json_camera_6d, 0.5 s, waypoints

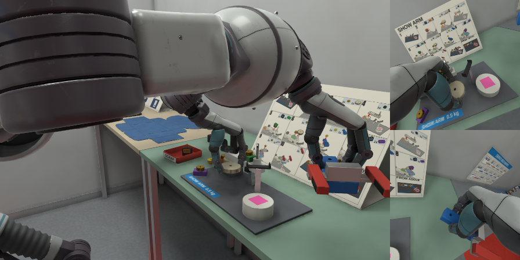R 297 75 655, 3 96 28, 99 2 -16, 29, tips 22 34 153, 30 83 154, 6 83 155. L 105 101 900, 13 98 14, -86 18 -48, 34, tips 21 -21 153, 22 -96 155, 9 -55 80. Base. Camera 458, -2 -96 -28
{"right": {"position": [0.297, 0.075, 0.655], "rotation": [0.156, -0.281, 0.947, 0.987, 0.020, -0.157], "gripper": 0.029, "thumb": [0.022, 0.034, 0.153], "index": [0.030, 0.083, 0.154], "middle": [0.006, 0.083, 0.155]}, "left": {"position": [0.105, 0.101, 0.900], "rotation": [0.499, 0.056, -0.865, -0.857, 0.181, -0.483], "gripper": 0.034, "thumb": [0.021, -0.021, 0.153], "index": [0.022, -0.096, 0.155], "middle": [0.009, -0.055, 0.080]}, "base": [0.000, 0.000, 0.000]}

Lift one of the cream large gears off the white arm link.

{"right": {"position": [0.296, 0.074, 0.655], "rotation": [0.156, -0.277, 0.948, 0.987, 0.020, -0.157], "gripper": 0.015, "thumb": [0.027, 0.071, 0.138], "index": [0.030, 0.057, 0.145], "middle": [0.006, 0.069, 0.149]}, "left": {"position": [0.102, 0.180, 0.921], "rotation": [0.499, 0.055, -0.865, -0.857, 0.179, -0.483], "gripper": 0.019, "thumb": [0.023, -0.028, 0.152], "index": [0.022, -0.090, 0.154], "middle": [0.009, -0.055, 0.080]}, "base": [0.000, 0.000, 0.000]}
